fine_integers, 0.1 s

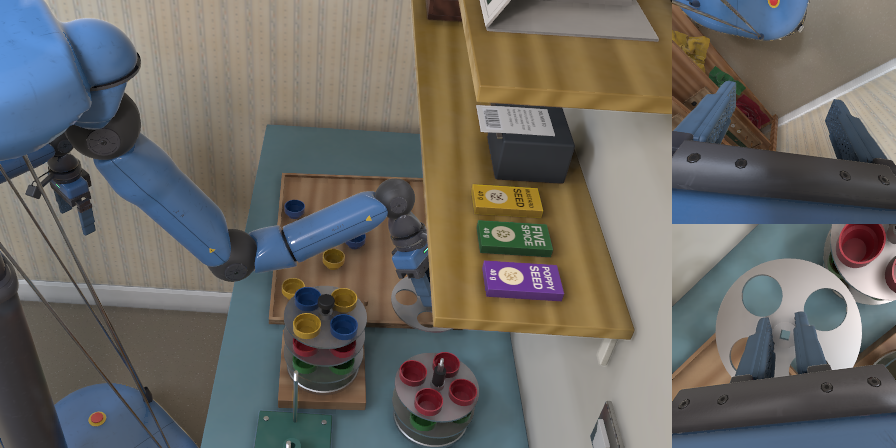R 534 -563 999, 11 -47 -88, -97 -23 0, 24. L 181 207 906, 1 0 -100, 0 100 0, 94. Base. Camera -373 -1149 2085, 55 52 -65, 71 -70 5
53396,-56335,99858,21763,-17236,5554,2377,18101,20674,90632,20,31348,-21,9400,0,0,0

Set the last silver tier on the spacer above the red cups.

50262,-60164,102623,20571,-18265,5300,1773,18067,20697,90632,20,31344,-23,9400,-1,0,0
